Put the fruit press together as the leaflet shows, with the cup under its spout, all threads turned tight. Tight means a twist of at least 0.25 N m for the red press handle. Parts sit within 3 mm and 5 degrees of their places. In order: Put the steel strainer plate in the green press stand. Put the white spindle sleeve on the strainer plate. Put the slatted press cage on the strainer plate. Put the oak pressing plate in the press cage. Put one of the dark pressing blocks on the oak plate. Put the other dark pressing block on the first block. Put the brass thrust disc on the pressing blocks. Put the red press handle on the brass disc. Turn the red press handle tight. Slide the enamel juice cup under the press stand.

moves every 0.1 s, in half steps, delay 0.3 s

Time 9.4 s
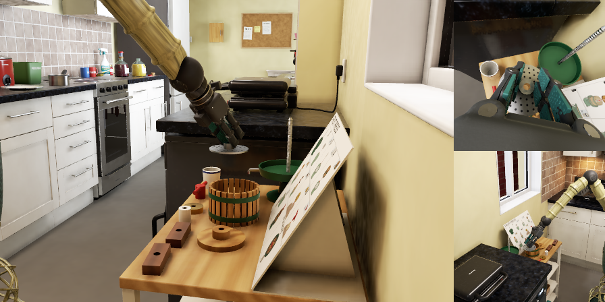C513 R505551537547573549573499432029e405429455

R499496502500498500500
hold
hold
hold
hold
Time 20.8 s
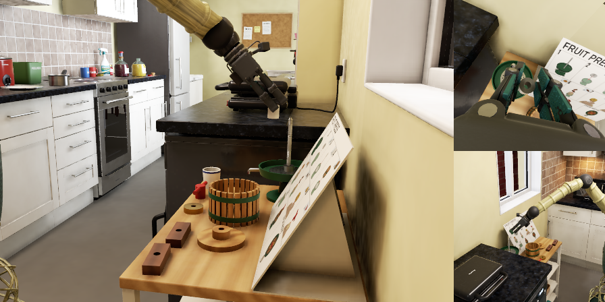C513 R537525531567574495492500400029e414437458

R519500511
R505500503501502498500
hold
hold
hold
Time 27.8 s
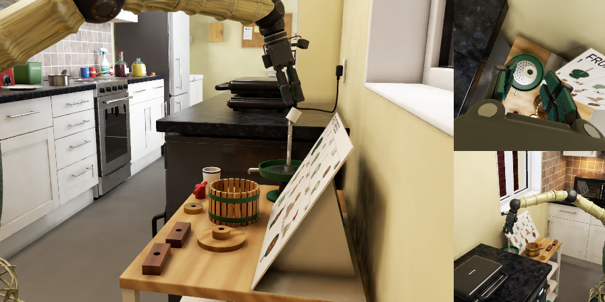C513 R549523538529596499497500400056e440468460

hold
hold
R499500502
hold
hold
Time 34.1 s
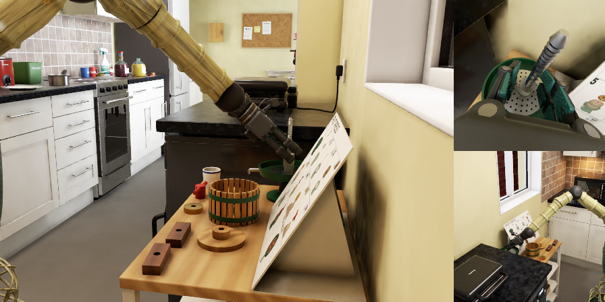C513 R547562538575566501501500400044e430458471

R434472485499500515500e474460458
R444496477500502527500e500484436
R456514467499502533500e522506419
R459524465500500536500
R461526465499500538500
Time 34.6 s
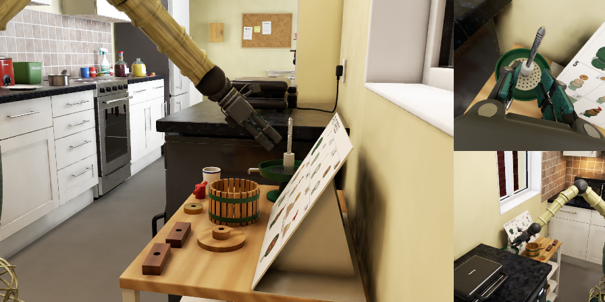C513 R532553536570571501501500400040e422446465

R463526466501500538500
R463528466501500538500
R462528464500500540500
R462526464499502539500e534544441
R461526465499502538500
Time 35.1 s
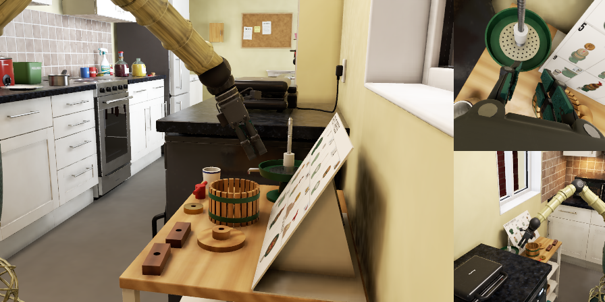C513 R521559527544590501501500400040e429450445

R463526466499500538500
R464522469500500536500
R472518475500500527500
R482512482500500518500
R490506493499500511500
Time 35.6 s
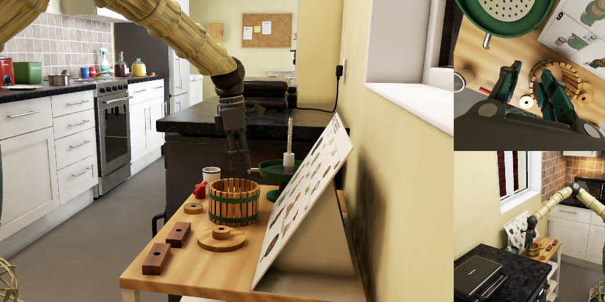C513 R511565517512599500500500400040e437461430

R496502498500500504500
hold
R500500500
hold
hold
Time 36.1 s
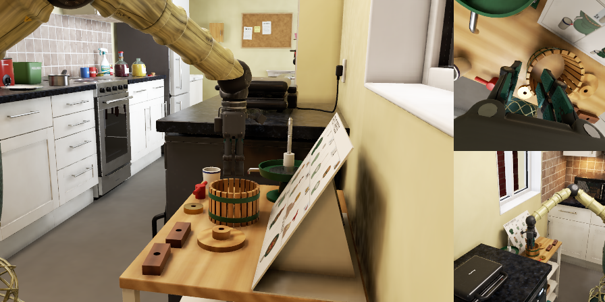C513 R507567514500600500500500400040e439465426

R503522499e508514497
R504542495e514524498
R504550495e514524503
R501540498e511518505
R497520501
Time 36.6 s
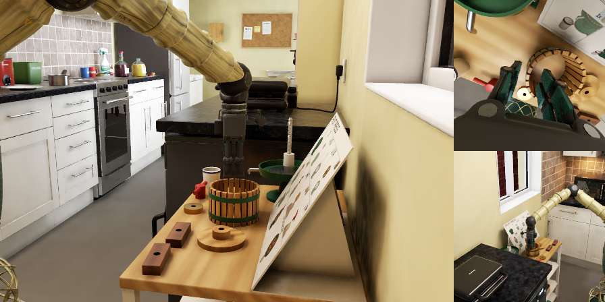C513 R508570514500600500500500400040e440466426

R499506502
R500500500
R500500500500500500467
hold
hold
hold
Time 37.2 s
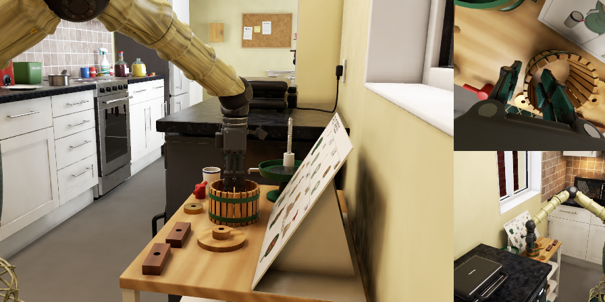C513 R508577514500600500500500400040e442470426

hold
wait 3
R499476502
R503450504500496500500
R508422511500486500500e487480498
R512404517498478499500e490482502
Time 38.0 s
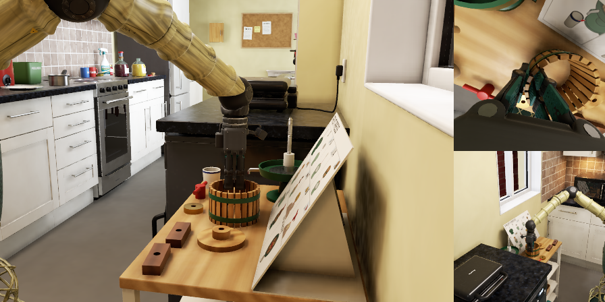C513 R508577514500600500500500400013e442470426

R517398520498472499500
R516396521499470502500
R516398521499470502500e494486517
R518396522500470500500e493486519
R518398522500470500500e495488524
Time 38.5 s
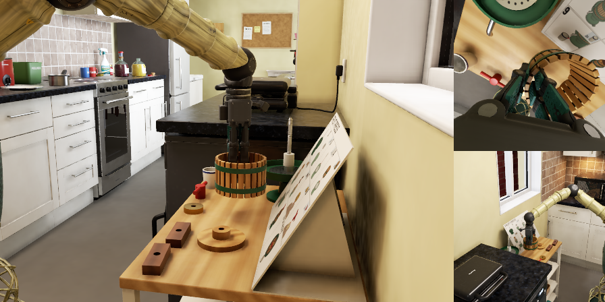C513 R511557517500600500515500401013e439465426

R521398526498470499500e496492531
R524402532498470499500
R530408539498468499500
R542426552501468498500
R551450563501470498500
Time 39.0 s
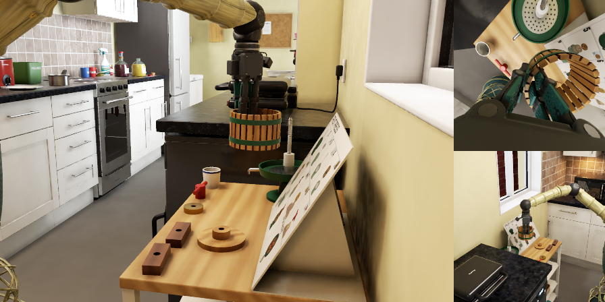C513 R516529523500600500543501410013e438462432

R560484572498470499500
R561512576498470499500e523574625
R551548565499476497500e523578598
R538578545499484497500
R521596521499492497500
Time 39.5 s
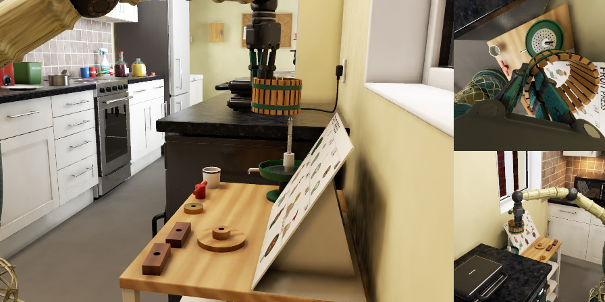C513 R528512537499600501567501426013e441468456

R507602508
R500604500e519526465
R499604497e520530468
R501588498e515528478
R500566500e510522489
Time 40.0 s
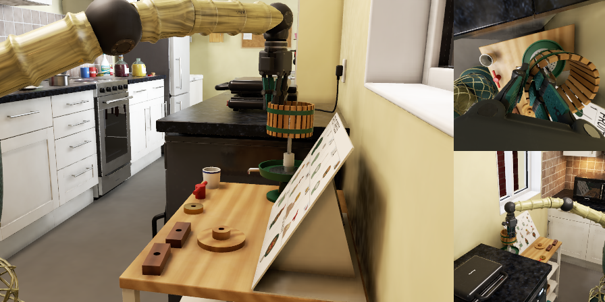C513 R536533548499600500577501436013e446484469

R498540499e506514492
R498522499
hold
hold
R499498502
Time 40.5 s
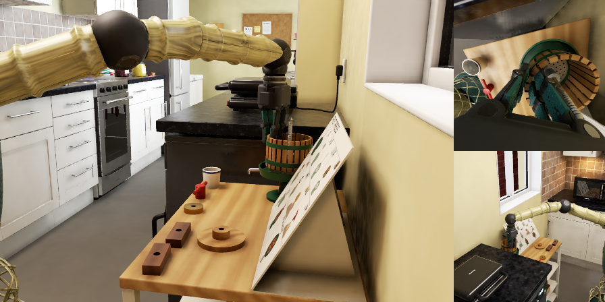C513 R536554548499600500577501436013e450491464

hold
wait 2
R500502500
R502508501499500497500
R502510501
R500508500
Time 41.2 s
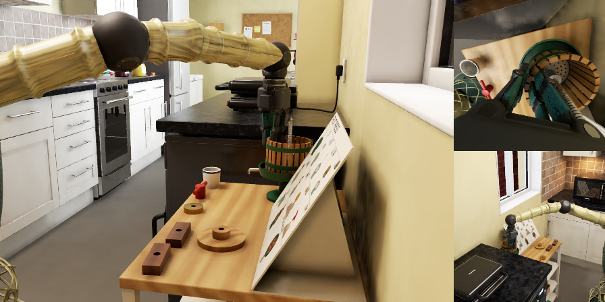C513 R536555548500600500577501436013e450491464

R500508500
R500508500
R500506500
hold
hold
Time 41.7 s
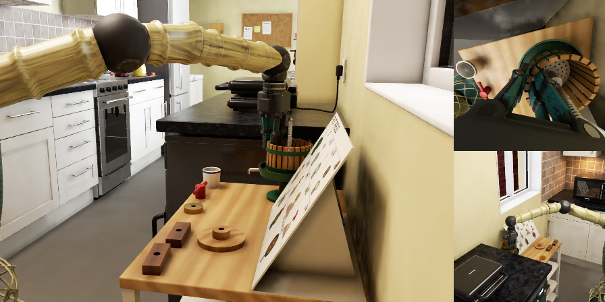C513 R537558548500600500577500436013e450492464

R500508500500500500517
hold
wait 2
R500484500
R500464500
R500438500
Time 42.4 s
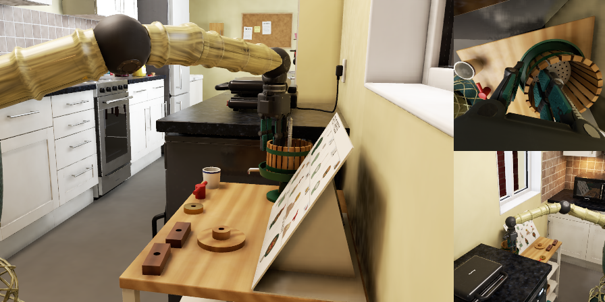C513 R537559548500600500577500436030e451492464

R497414501
R497402496e486470511
R496400489e487470505
R488418470499500502534
R474442440
